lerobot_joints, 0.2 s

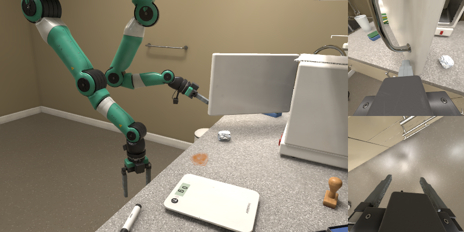R joints -40 31 24 0 -55 40, 273 31 747, 0 0 -100, 0 -100 0, 80. L joints 61 -35 134 8 -40 -9, 168 452 1012, 50 70 -50, 81 -58 0, 0. Torso joints 399. Base. Camera 1061 -278 1348, -81 48 -33, 50 87 3
{"right_j1.pos": -40.2, "right_j2.pos": 30.8, "right_j3.pos": 24.3, "right_j4.pos": 0.0, "right_j5.pos": -55.1, "right_j6.pos": 40.2, "right_grip.pos": 100, "left_j1.pos": 60.6, "left_j2.pos": -34.7, "left_j3.pos": 134.3, "left_j4.pos": 8.3, "left_j5.pos": -40.0, "left_j6.pos": -9.5, "left_grip.pos": 0, "t1.pos": 399.5, "forward.pos": 0.0, "left.pos": 0.0, "turn_left.pos": 0.0}

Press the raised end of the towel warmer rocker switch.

{"right_j1.pos": -40.2, "right_j2.pos": 30.9, "right_j3.pos": 24.1, "right_j4.pos": 0.0, "right_j5.pos": -55.0, "right_j6.pos": 40.2, "right_grip.pos": 100, "left_j1.pos": 50.9, "left_j2.pos": -27.9, "left_j3.pos": 129.9, "left_j4.pos": 13.2, "left_j5.pos": -41.8, "left_j6.pos": -14.6, "left_grip.pos": 0, "t1.pos": 399.4, "forward.pos": 0.0, "left.pos": 0.0, "turn_left.pos": 0.0}
